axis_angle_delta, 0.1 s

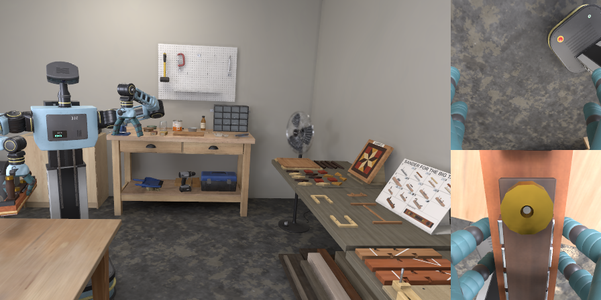R 380 -239 142, 0 0 -100, -22 -98 0, 51, tips 19 -33 130, 19 34 131, -19 34 131, -19 -33 131. L 389 246 386, 0 0 -100, -65 -76 0, 112, tips 18 66 131, 19 -66 131, -19 -66 131, -19 66 131. Base. Camera 1988 -200 660, -82 54 -21, 54 84 4

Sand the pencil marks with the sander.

right position: -2.1 -3.4 0.1; rotation: 0.00 0.01 1.00 9.5; gripper: 3.6; thumb: 0.0 2.9 -1.0; index: 0.0 -4.5 -2.0; middle: 0.0 -4.6 -2.0; ring: 0.0 4.4 -2.0
left position: -0.1 0.1 0.0; gripper: 11.1; index: 0.0 0.0 0.0; middle: 0.0 0.0 0.0; ring: 0.0 0.0 0.0
base: 0.0 0.0 0.0
